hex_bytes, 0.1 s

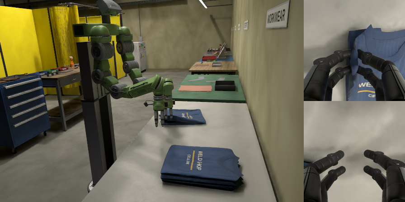R 22 521 1308, 0 100 0, 7 0 100, 38, tips 18 -27 147, 18 27 147, -18 27 146, -18 -27 147. L 93 584 1573, 1 99 17, 3 -17 99, 1, tips 19 8 145, 18 -9 144, -18 -11 145, -18 9 144. Base. Camera 1448, -1 28 96, 100 5 0

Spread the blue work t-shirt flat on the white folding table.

800800800800800800B318008008008008008008008008008008008007F18297C381A80181EFFF800800800800800800800800800800800800800800800
